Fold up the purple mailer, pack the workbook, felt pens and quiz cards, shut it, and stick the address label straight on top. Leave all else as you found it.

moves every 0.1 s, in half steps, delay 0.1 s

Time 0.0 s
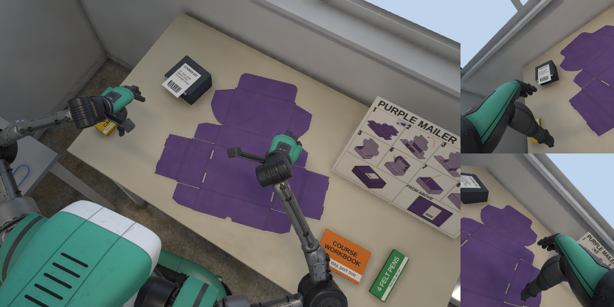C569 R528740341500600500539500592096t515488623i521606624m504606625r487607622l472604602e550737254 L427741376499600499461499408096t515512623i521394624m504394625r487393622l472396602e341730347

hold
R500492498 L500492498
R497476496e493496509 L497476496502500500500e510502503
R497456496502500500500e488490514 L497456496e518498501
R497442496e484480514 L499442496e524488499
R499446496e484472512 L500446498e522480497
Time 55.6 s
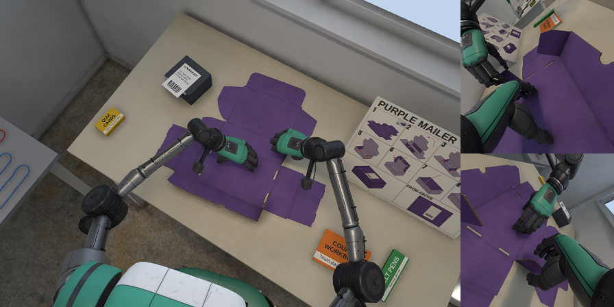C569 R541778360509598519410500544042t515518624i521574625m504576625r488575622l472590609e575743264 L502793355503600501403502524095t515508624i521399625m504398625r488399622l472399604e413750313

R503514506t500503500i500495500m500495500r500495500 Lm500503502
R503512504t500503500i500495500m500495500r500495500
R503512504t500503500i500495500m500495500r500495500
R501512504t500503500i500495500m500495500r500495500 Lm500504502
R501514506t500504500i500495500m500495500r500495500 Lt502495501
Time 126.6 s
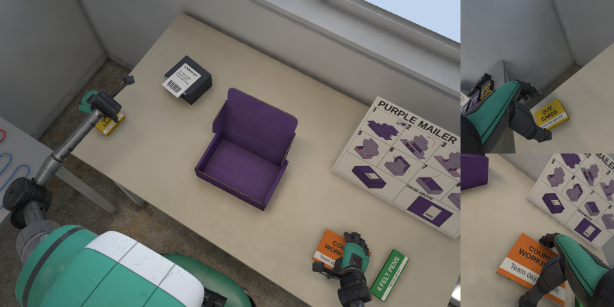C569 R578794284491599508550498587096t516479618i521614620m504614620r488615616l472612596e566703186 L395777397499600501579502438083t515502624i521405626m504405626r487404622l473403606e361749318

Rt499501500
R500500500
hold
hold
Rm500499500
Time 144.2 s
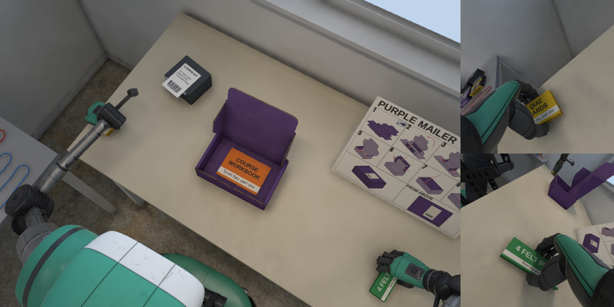C569 R614791270499600501420499560045t516517624i521577625m504577625r487577621l473574609e572729209 L394793396499600501579502438055t515490624i521420625m504420626r488420622l473426609e360753314

L500502498t501479498i500509499m500503499r500501500
Lt501479498m500504499r500502500
R500500500 Lt500479497i500510499m500506499l500501500
Li500511499
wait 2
R500488500 L498488500
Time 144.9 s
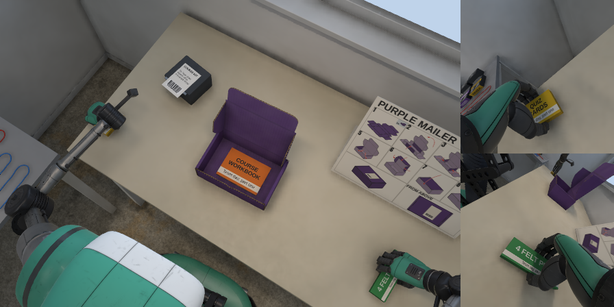C569 R614791270499600501420499560045t516518624i521577625m504578625r487578622l473573609e572729209 L394793396499600501579501438053t516488624i521420625m504420625r487420622l473423609e360753314

R498474502500502500500 L500474500
R487460508500506500500 L506460499502506500500
R470458516498510500500 L513460494500514500500
R444464532498518500500 L525470488500526500500
R422472550498526500500 L532482485500534502500
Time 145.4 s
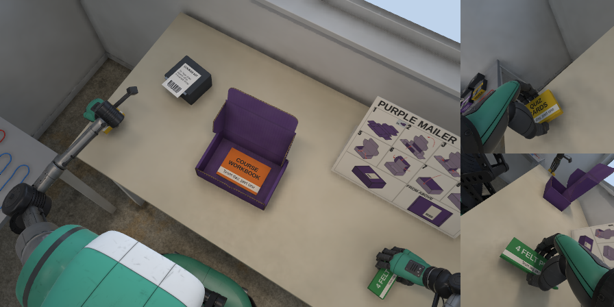C569 R610784272499600500423499564045t515518624i521577625m504578625r487578622l473573609e572725205 L395786395499600501575502434053t516488624i521420625m504420625r487420622l473423609e359752314

R410476560498530500500 L538490482500540500500
R408472564498532500500 L540492482500540500500
R410470563498532502500 L540492484500540500500
R412468563500530502500 L540492482500540500500
R414468565500530502500 L538490482500542500500
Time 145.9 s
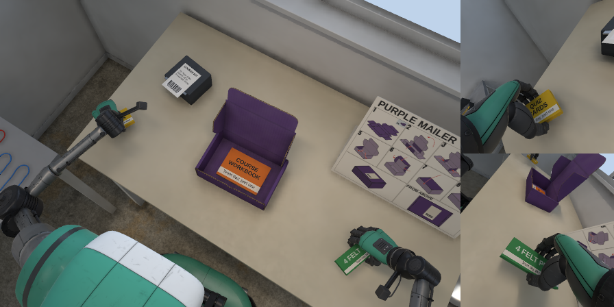C569 R587778286498600496442502582045t515518624i521577625m504578625r487578622l473573609e570717196 L405784391499600502548502412053t516488624i521420625m504420625r487420622l473423609e355749312

R412466563500530500500 L538492482500542500500t499480497r501503499e479480493
R410468562500530500500t499517497m501495499 L538492484500540498500e483480496
R408470560500530500500 L540492482500540498500e485482496
R408472560500530502500 L540490484500540500500
R407474556500530502500 L540490482500540500500
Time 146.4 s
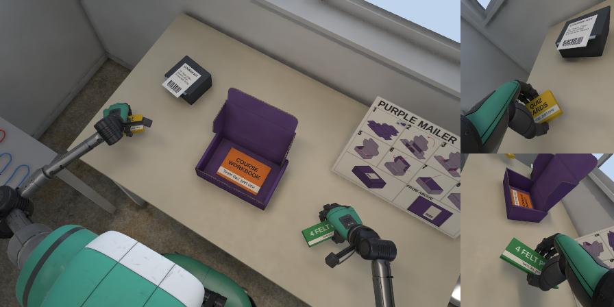C569 R565770301498600495465504594045t515517624i521577625m504578625r487578622l473573609e571718198 L415782387500600502514502401053t515488624i521420625m504420625r488420621l473423609e351745310

R405476554500532502500 L538492482500540500500
R403480554500532500500e507542562 L538492482500540498500
R401484553500532500500e505544574 L540492482500540498500
R401486553502532500500 L538490484502540500500
R401492553502534500500 L538492484502540500500
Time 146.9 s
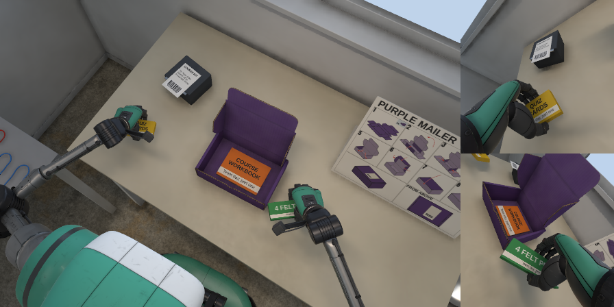C569 R540766314497600496492504600045t514517624i521577625m504578625r487578622l473573609e572728211 L425780383500600502479502402053t515488624i521420625m504420625r488420621l473423609e349742310

R401494555502534500500 L538492484500540500500
R403500558502534498500 L532492485500532498500
R408502564502536498500t501517497m500494498 L523494491500524498500
R418506573502536498500 L511498494
R427506581503536495500e437518622 L504498497500504500500
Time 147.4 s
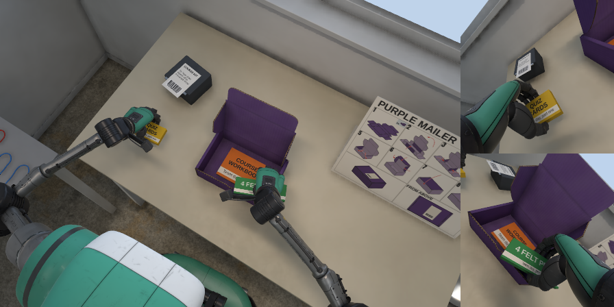C569 R517765329497600498522503597045t514517624i521577625m504577625r487578622l473573609e566741240 L433779380501600502452503412053t515488624i521420625m504420625r488420621l473423609e349741311

R445508593503534495500e433506613
R463506596505532495500
R482506583503524495500
R495502563503516495500
R503500534
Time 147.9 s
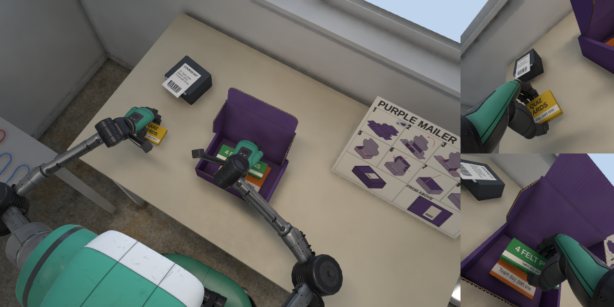C569 R506767351501600501547499588045t515517624i521577625m504577625r487578622l473573609e550743266 L433779380501600502452503412053t515488624i521420625m504420625r488420621l473423609e349741312

R504500512502502500500
hold
hold
Rt502517497
R504516497
